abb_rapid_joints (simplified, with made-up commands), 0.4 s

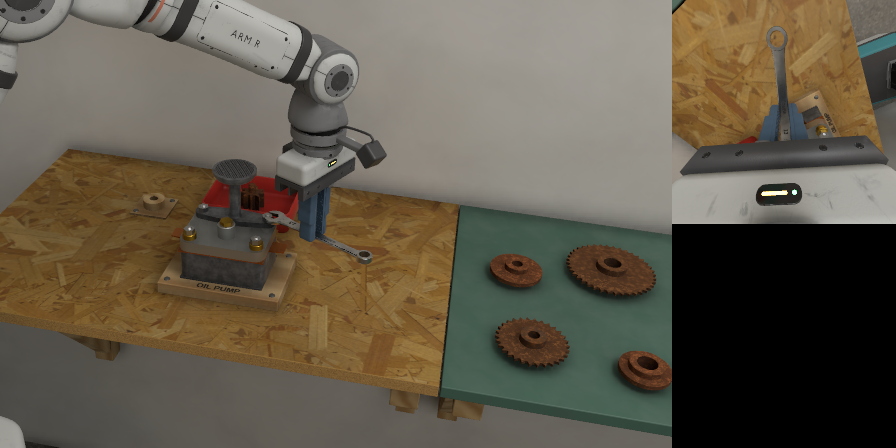R joints 36 26 93 0 61 70, 502 -323 103, 0 0 -100, -96 28 0, 13. Torso joints 358. Camera -358 -632 685, 81 26 -53, 34 -94 6
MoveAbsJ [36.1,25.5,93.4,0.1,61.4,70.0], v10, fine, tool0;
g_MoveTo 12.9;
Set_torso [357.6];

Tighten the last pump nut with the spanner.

MoveAbsJ [37.4,26.3,90.0,0.1,64.0,66.7], v60, fine, tool0;
g_MoveTo 0.0;
